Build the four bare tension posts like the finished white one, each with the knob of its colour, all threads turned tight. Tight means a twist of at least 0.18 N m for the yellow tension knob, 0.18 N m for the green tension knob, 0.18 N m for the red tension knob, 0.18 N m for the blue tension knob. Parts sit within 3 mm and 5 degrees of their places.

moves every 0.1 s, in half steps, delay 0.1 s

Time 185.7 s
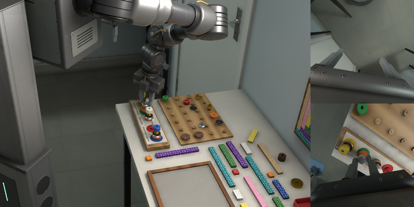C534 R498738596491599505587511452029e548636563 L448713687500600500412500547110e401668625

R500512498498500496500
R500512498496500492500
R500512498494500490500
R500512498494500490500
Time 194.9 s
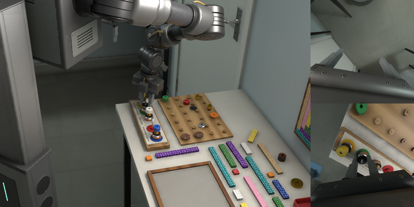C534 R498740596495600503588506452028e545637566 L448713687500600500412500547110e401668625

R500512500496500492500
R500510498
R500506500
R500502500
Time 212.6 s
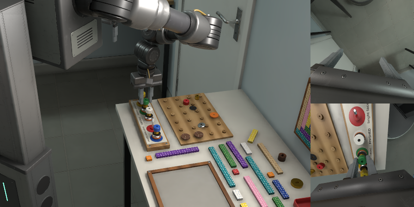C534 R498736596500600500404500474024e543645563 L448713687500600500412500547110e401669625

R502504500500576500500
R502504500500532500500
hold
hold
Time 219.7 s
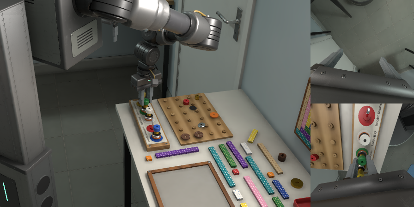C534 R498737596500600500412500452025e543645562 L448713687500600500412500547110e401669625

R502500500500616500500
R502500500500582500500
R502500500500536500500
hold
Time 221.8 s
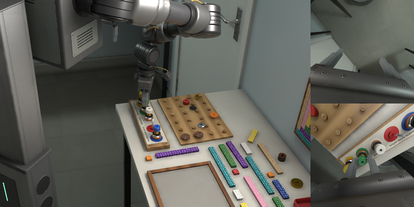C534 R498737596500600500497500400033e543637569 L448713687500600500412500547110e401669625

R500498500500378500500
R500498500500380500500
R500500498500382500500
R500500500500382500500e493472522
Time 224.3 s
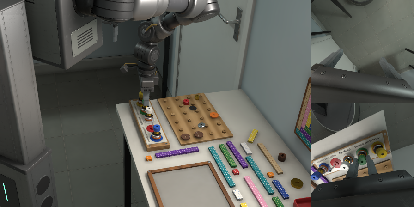C534 R498737596500600500495500600025e540627577 L448713687500600500412500547110e401668625

R500500500500620500500
R500500500500622500500
R500500502500620500500
R500500502500620500500e505522482
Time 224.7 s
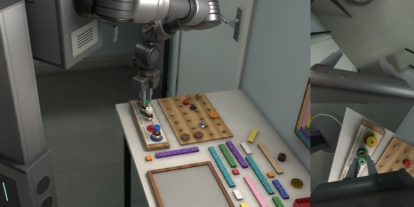C534 R498737596500600500568500573025e542632572 L448713687500600500412500547110e401668625

R500500502500620500500
R500500502500620500500
R500500502500620500500
R502500502500620500500
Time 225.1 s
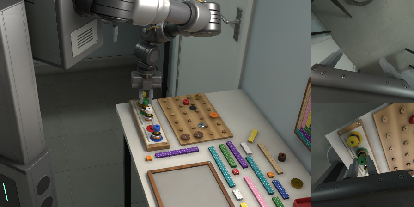C534 R498737596500600500600500499025e543637568 L448713687500600500412500547110e401668625

R502500502500620498500
R502500502500620498500e499518488
R502500502500622498500
R502500502500622498500
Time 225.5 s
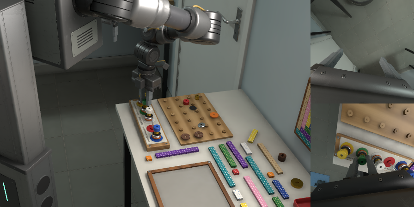C534 R498737596500600500566500425025e543642565 L448713687500600500412500547110e401668625

R502500502500620500500
R502500500500620500500e500502498
R502500500500620498500
R502500500500622498500e500494506
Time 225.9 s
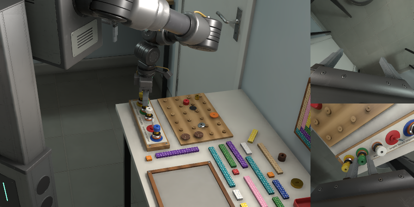C534 R498737596500600500488500401025e543645562 L448713687500600500412500547110e401668625

R502500500500620500500e500498502
R502500500500620500500e500498502
R502500500500620500500e500498502
R502500500500620500500
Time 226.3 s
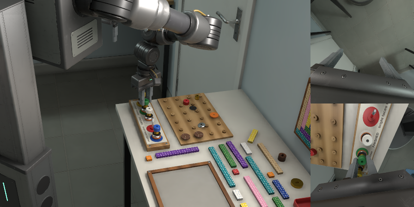C534 R498737596500600500418500442025e543645563 L448713687500600500412500547110e401669625

R502500500500616500500e500496502
R502500500500584500500
R502500500500538500500
hold
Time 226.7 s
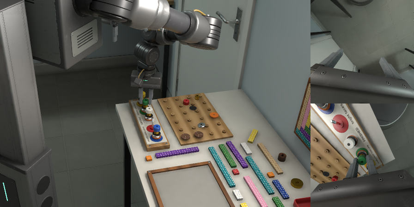C534 R498737596500600500401500514025e543645563 L448713687500600500412500547110e401668625

hold
R502500500500500500510
R502500500500500500508
hold
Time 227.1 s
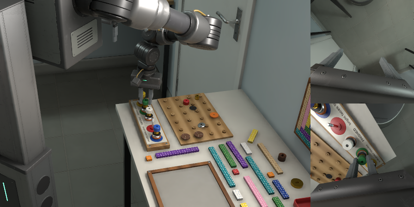C534 R498737596500600500402500518027e543645563 L448713687500600500412500547110e401668625

hold
R498500498500496500500
R498500498500462500500
R498500500500416500500e501480516
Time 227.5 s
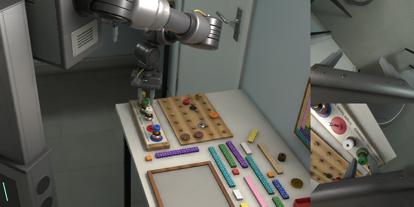C534 R498737596500600500401500515033e543645563 L448713687500600500412500547110e401668625

R500500500500388500500
R500498500500380500500
R498500500500380500500
R498500500500380500500e497474522
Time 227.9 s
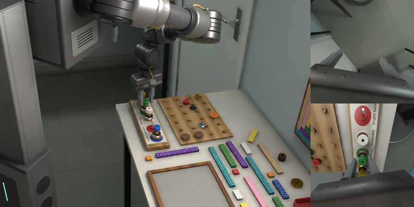C534 R498737596500600500418500443033e544641565 L448713687500600500412500547110e401668625

R500498500500380500500
R500498500500378500500
R500500500500378500500
R500500500500380500500e495474522
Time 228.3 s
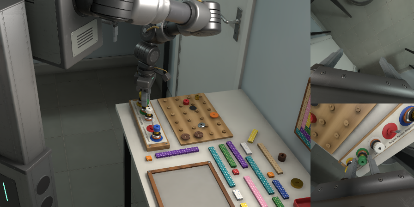C534 R498737596500600500487500401033e543636569 L448713687500600500412500547110e401668625

R500500500500382500500
R500498500500382500500
R500498500500380500500e493472522
R500498500500378500500
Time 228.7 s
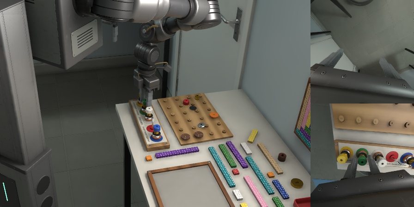C534 R498737596500600500565500424033e542631573 L448713687500600500412500547110e401669625

R500500500500380500500e493486514
R498500498500380500500e498492506
R498500500500380500500e502504496
R500498500500380500500
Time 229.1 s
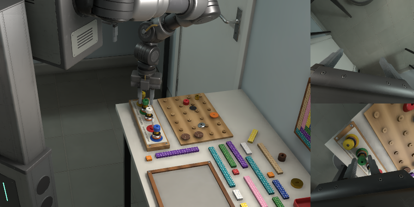C534 R498737596500600500600500497033e541628576 L448713687500600500412500547110e401669625

R500500500500380500500e502502498
R500500500500380500500
R500500500500382500500e502504496
R500498502500380500500
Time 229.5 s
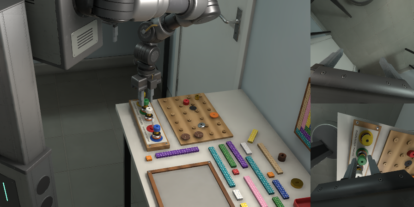C534 R498737596500600500569500573033e541628577 L448713687500600500412500547110e401669625

R500500498498380500500e502504496
R500500500500382502500
R500502498500420502500
R500500500500462500500
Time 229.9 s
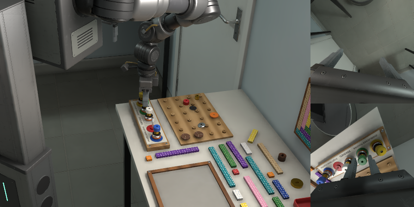C534 R498737596500600500495500600033e541628577 L448713687500600500412500547110e401669625

hold
hold
R500498500500500500500
R500498500500500500467
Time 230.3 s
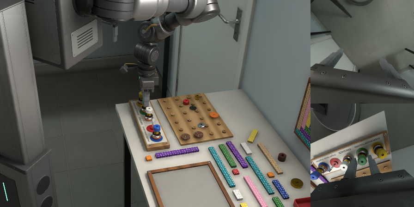C534 R498737596500600500487500599033e540627577 L448713687500600500412500547110e401669625

R500500500
hold
hold
R500500500500518500500
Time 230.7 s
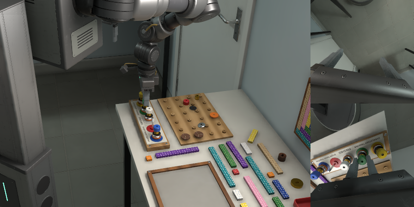C534 R498737596500600500487500599025e540626577 L448713687500600500412500547110e401669625

R500500500500560500500
R500500500500598500500
R500500500500616500500
R500500500500620500500
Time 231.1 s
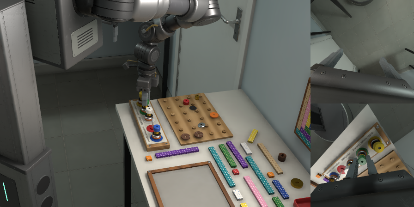C534 R498737596500600500532500595025e541629575 L448713687500600500412500547110e401669625

R500500502500622500500
R500500502500622500500
R500500502500622500500
R500500502500618500500e501520486
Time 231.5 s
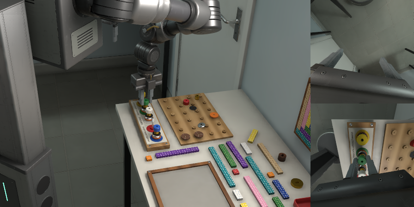C534 R498737596500600500592500539025e543635570 L448713687500600500412500547110e401669625

R500500502500620498500
R502500502500620500500
R502500502500620500500
R502500502500620498500
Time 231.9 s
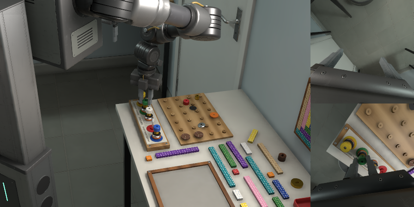C534 R498737596500600500591500458025e543639567 L448713687500600500412500547110e401669625

R502500502500620498500
R502500502500620498500e499518488
R502500502500622498500
R502500500500620498500e500502498
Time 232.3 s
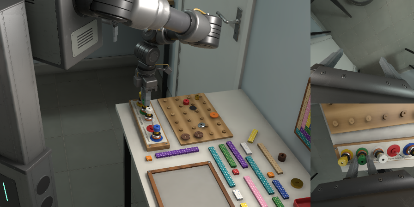C534 R498737596500600500529500404025e543644563 L448713687500600500412500547110e401669625

R502500500500620500500
R502500500500620500500e500498502
R502500500500622500500e500498502
R502500500500618500500e500498502
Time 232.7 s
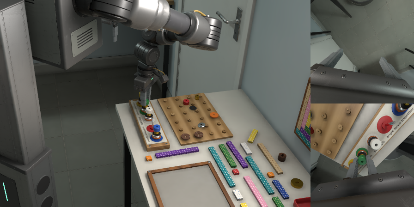C534 R498737596500600500448500414025e543645563 L448713687500600500412500547110e401669625

R502500500500620500500e500498502
R502500500498620500500
R502500500498620500500e500496502
R502500500500602500500
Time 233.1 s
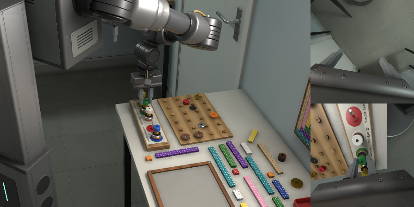C534 R498737596500600500402500481025e543645563 L448713687500600500412500547110e401669625

R502500500500560500500e500494504
hold
hold
hold
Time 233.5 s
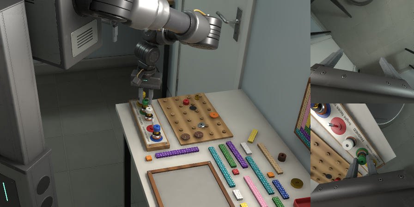C534 R498737596500600500402500518025e543645563 L448713687500600500412500547110e401668625

R502500500500500500510
R502500500500500500508
hold
hold
R498500498500482500500
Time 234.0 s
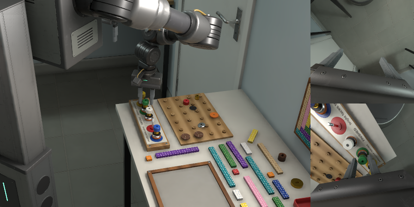C534 R498737596500600500402500518033e543645563 L448713687500600500412500547110e401668625

R498500498500438500500
R498500500500400500500
R500500502500382500500
R500500500500380500500e501474520
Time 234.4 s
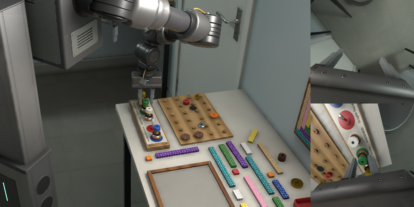C534 R498737596500600500402500481033e543643564 L448713687500600500412500547110e401668625

R500500500500380500500
R498498500500380500500
R498498500500380500500e499474518
R500500500500380500500
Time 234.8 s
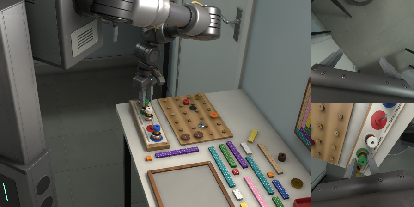C534 R498737596500600500448500415033e543639568 L448713687500600500412500547110e401669625

R500500498500380500500
R500500500500380502500e497474520
R500500500500380502500
R500500500500380500500
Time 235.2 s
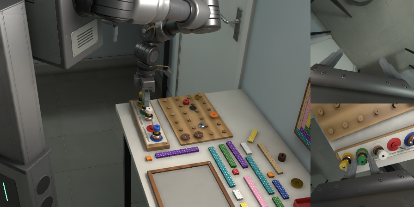C534 R498737596500600500529500404033e542633572 L448713687500600500412500547110e401668625

R500498500500380500500e491474522
R498498500500380500500
R500500500500380500500e498488508
R500500498500380502500
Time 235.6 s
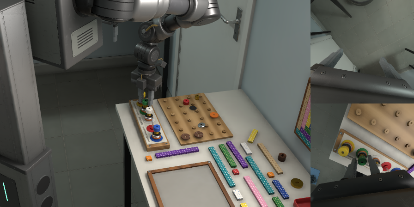C534 R498737596500600500590500457033e541628576 L448713687500600500412500547110e401668625

R502500500500382502500e504500496
R500500502500382500500
R500500500500380500500e500504498
R498498500502380500500e504504494
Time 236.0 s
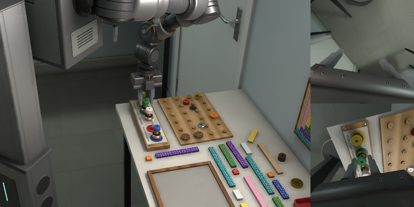C534 R498737596500600500592500539033e540628577 L448713687500600500412500547110e401669625

R500500498500380500500e504504494
R500500500500380500500e500504498
R500500500500380502500
R500500500500398502500
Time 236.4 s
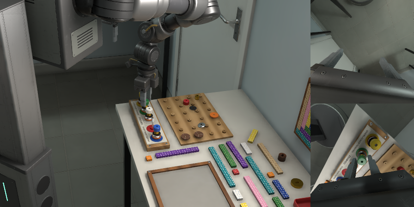C534 R498737596500600500533500594033e541628576 L448713687500600500412500547110e401668625

R500500500500440500500
hold
hold
hold
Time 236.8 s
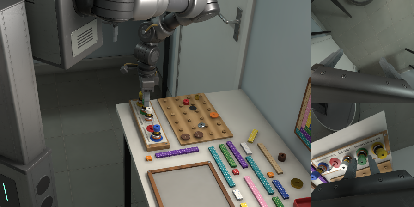C534 R498737596500600500486500599033e540626578 L448713687500600500412500547110e401668625

R500500500500500500467
hold
hold
hold
hold
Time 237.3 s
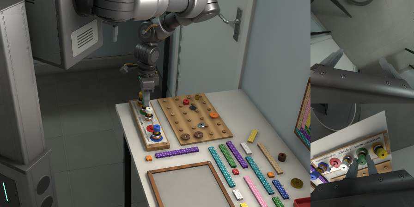C534 R498737596500600500486500599025e540626578 L448713687500600500412500547110e401668625

hold
R500498500500518500500
R500498500500558500500
R500498500500594500500
R500498500500612500500
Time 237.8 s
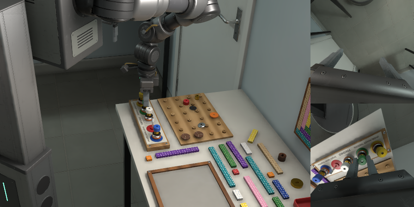C534 R498737596500600500502500600025e541627577 L448713687500600500412500547110e401669625

R500498500500616500500
R500498502500614500500
R500498502500616500500
R500498502500616500500
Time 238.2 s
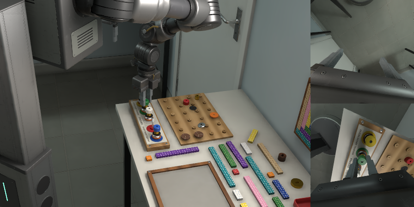C534 R498737596500600500579500561025e543634571 L448713687500600500412500547110e401668625

R500498502500616500500
R500498502500614500500
R500498502500616500500
R502498502500614500500
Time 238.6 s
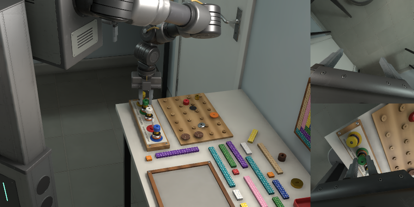C534 R498737596500600500600500495025e543638568 L448713687500600500412500547110e401668625

R502498502500614500500
R502498502500616500500e499516488
R502498502500616500500
R502498502500614500500
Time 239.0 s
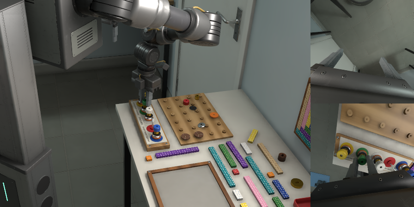C534 R497737596500600500566500425025e543643564 L448713687500600500412500547110e401668625

R502498502500614498500e498514490
R504498502500616498500e500500502
R504498500498614500500
R504498500498616500500e502494504
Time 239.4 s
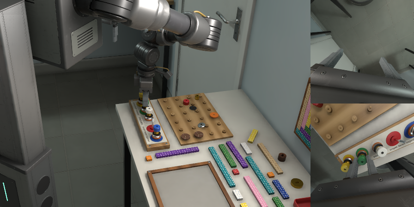C534 R497737596500600500492500400025e543645562 L448713687500600500412500547110e401668625

R504498500498614498500
R502498500498616498500e500494506
R502498500500616500500e500494504
R502498500500616500500e502496502
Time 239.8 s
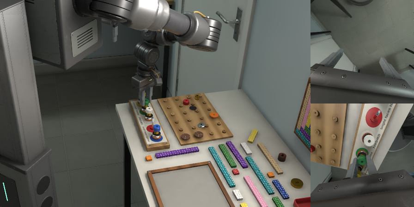C534 R498737596500600500423500436025e543646562 L448713687500600500412500547110e401669625

R502498498500604500500e502494504
R502498498500580500500
R502498498500560500500
R502498498500548500500
